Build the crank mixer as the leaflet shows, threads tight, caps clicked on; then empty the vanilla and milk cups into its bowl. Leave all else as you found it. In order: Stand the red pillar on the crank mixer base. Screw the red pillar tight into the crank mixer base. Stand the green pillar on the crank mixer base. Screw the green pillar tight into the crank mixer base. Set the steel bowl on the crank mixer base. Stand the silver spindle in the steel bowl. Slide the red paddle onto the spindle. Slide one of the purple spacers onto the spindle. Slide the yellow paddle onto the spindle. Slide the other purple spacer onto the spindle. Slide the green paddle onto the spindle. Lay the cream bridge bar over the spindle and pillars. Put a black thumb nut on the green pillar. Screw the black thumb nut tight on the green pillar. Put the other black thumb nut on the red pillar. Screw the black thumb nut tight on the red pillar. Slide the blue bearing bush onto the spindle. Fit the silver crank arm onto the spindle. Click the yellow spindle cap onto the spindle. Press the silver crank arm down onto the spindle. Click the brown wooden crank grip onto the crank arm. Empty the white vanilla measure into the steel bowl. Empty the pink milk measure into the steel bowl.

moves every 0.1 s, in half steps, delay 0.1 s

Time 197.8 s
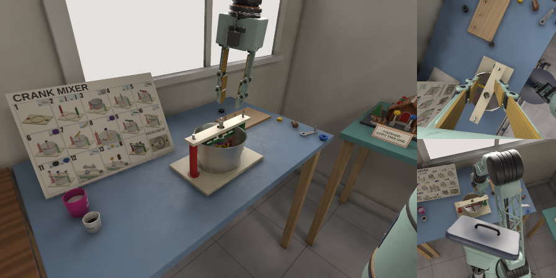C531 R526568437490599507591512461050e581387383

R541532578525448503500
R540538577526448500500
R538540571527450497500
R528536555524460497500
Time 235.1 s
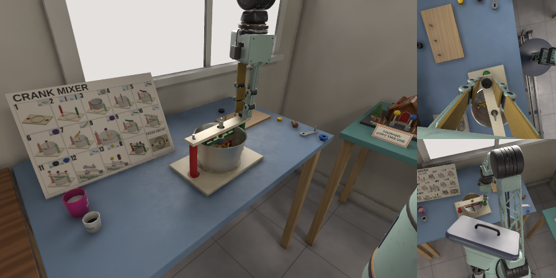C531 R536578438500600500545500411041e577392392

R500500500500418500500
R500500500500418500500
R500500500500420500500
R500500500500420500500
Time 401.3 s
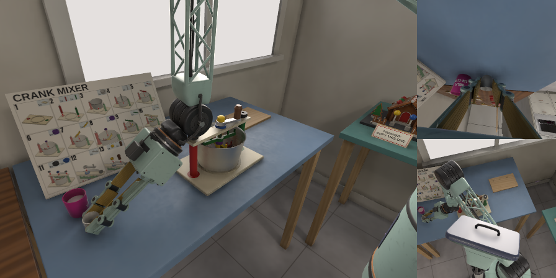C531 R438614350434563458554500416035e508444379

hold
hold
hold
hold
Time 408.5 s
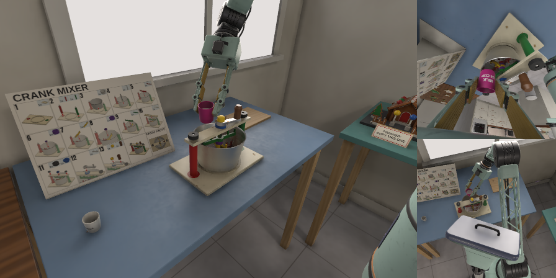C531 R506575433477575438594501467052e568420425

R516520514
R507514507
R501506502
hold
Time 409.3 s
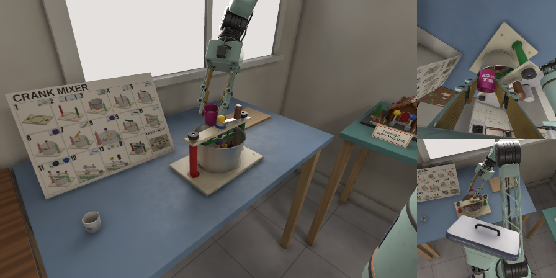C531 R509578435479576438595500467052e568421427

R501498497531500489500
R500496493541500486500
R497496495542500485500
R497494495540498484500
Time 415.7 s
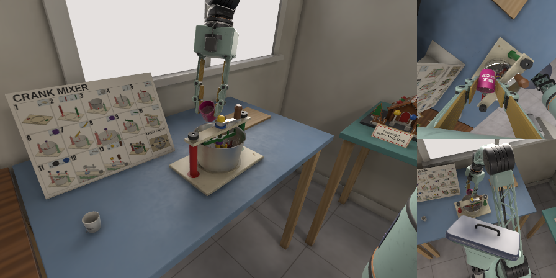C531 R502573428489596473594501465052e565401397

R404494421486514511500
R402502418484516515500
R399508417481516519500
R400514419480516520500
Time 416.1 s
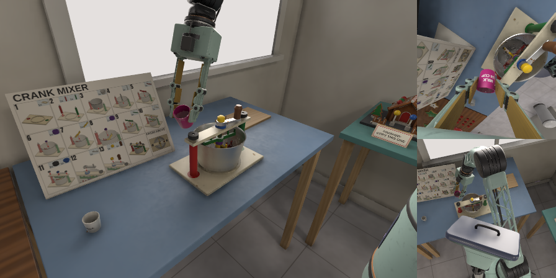C531 R481573411479592466590504456052e556404392

R402518418480518517500
R402524418480518517500
R400528419480518517500
R402530421479518516500
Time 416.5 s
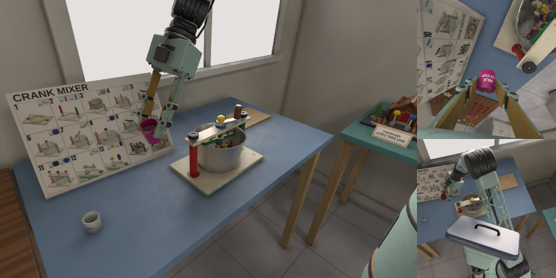C531 R460578394466584458583506445052e545410389

R404534421479518516500
R407540422479516516500
R409548425479516516500
R410556427479518516500
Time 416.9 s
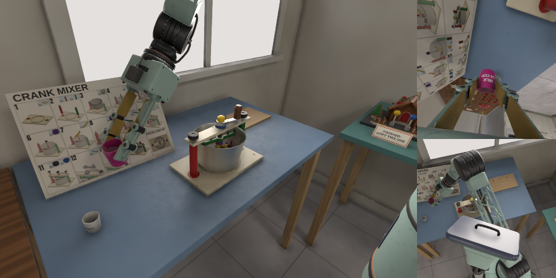C531 R443584379456576452577504436052e534418388

R416566433479518516500
R426574440481516515500
R446576456486512511500
R467572474491508508500
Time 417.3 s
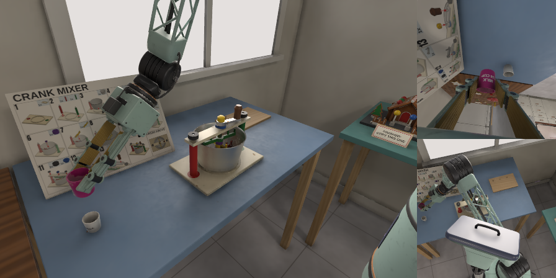C531 R424601364445565447569500428052e515439386

R486556490
R495540496
R499524498
R500516500
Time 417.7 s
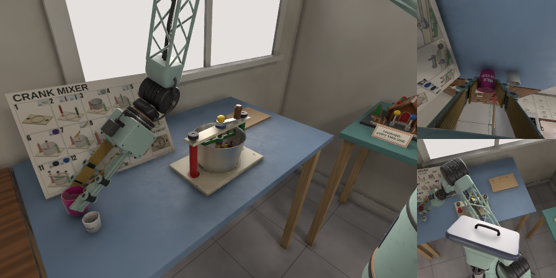C531 R422609363443563447568500427052e511446388

hold
hold
hold
hold
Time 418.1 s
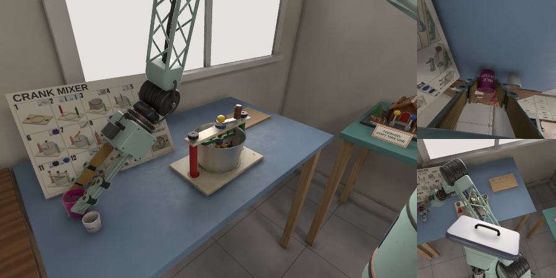C531 R423611363443563448568500426052e510448388

R500500500500500500518
hold
hold
hold
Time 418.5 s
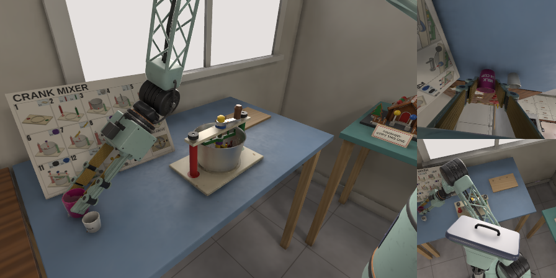C531 R423611363443563448568500426056e510448388

hold
hold
hold
hold
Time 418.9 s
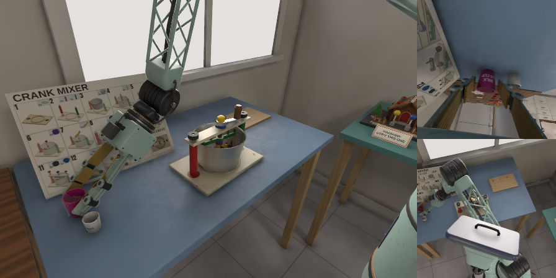C531 R423611363443563448568500426070e510448388

hold
R500480500
R500454500
R501424502
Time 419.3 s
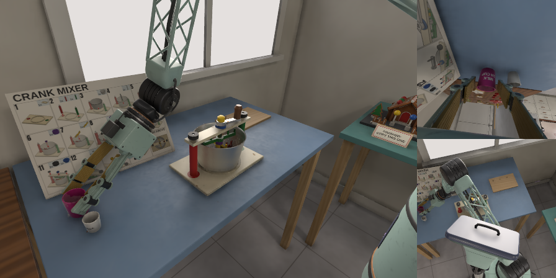C531 R423606363442563448568500426070e512444387

R501406502500500500540
R509398506
R515400512
R519420519
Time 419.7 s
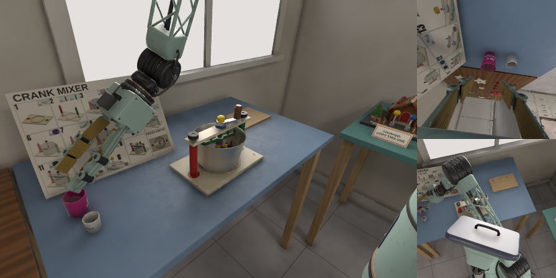C531 R424588364442563448567501426088e519432384

R521442522
R520464520
R518478517
R512490511
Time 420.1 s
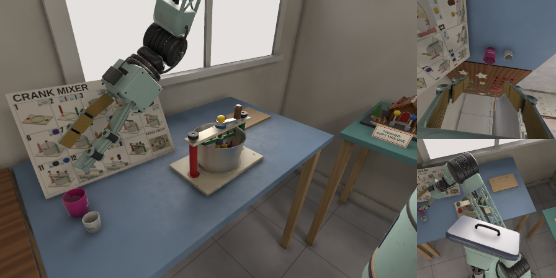C531 R429576368442563448567501426110e529421384

R508496509
hold
hold
hold
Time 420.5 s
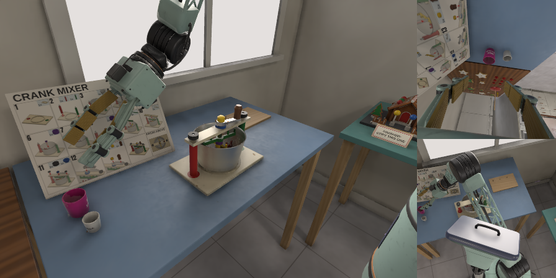C531 R430576369442563448567501426110e530421385

hold
hold
hold
hold
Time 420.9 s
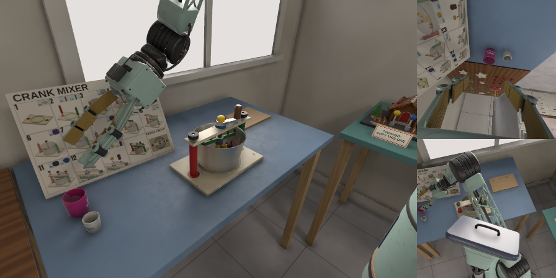C531 R430576369442563448568500426110e530421385

hold
hold
hold
hold
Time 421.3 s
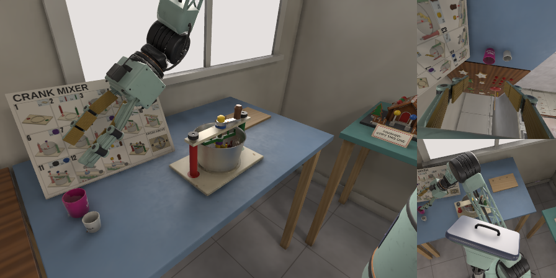C531 R430576369442563448568500426110e530421385

hold
hold
hold
hold
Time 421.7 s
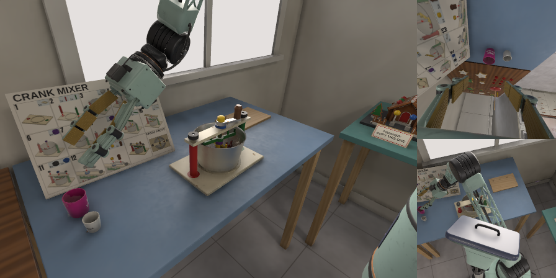C531 R430576369442563448568500426110e530421385

hold
hold
hold
hold
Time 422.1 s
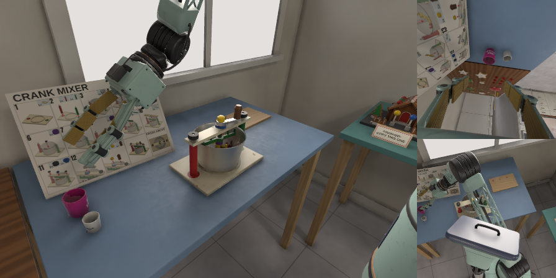C531 R430576369442563448568500426110e530421385

hold
hold
hold
hold
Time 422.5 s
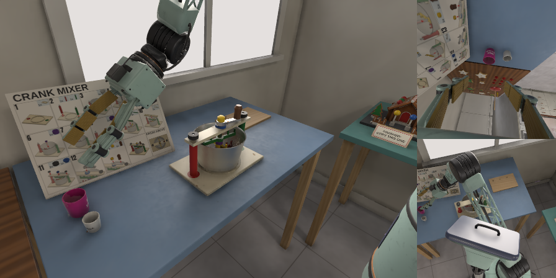C531 R430576369442563448568500426110e530421385

hold
hold
hold
hold
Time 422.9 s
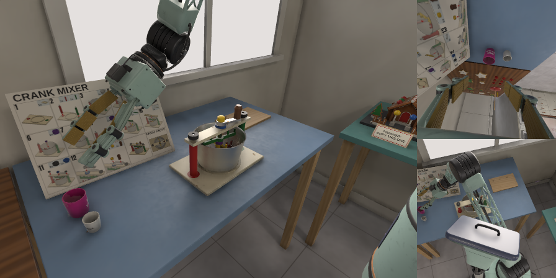C531 R430576369442563448568500426110e530421385

hold
hold
hold
hold
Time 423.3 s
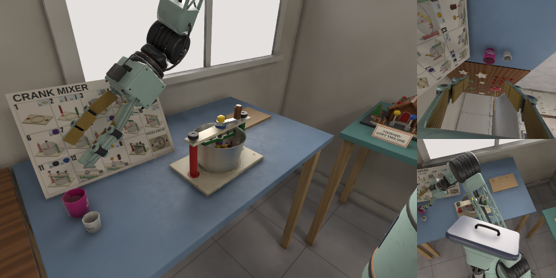C531 R430576369442563448568500426110e530421385

hold
hold
hold
hold
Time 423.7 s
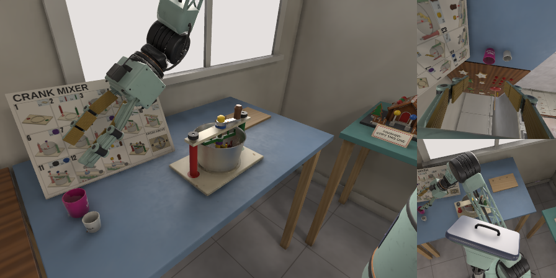C531 R430576369442563448568500426110e530421385

hold
hold
hold
hold
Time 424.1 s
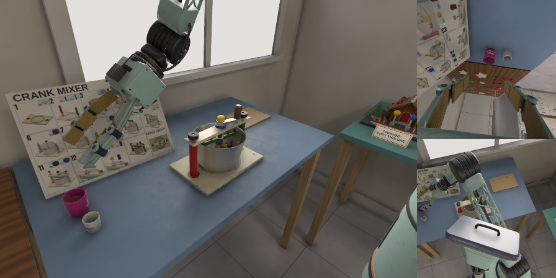C531 R430576369442563448568500426110e530421385

hold
hold
hold
hold
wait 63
done
